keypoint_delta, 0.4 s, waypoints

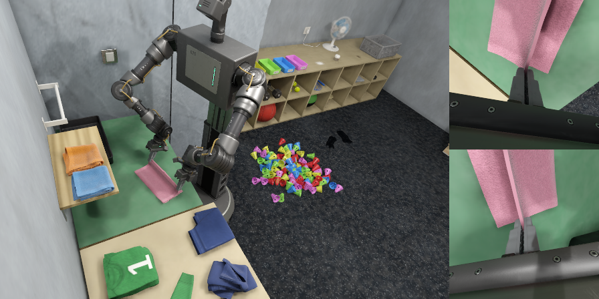R -249 1245 1144, -31 89 -33, -62 -45 -64, 3. L -63 1242 955, -28 91 -30, 63 41 66, 2. Base. Camera 2058, 10 69 72, 99 -15 0

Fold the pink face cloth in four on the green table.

R515522514491495490497498496 L515525511492495494498497500 B500500500
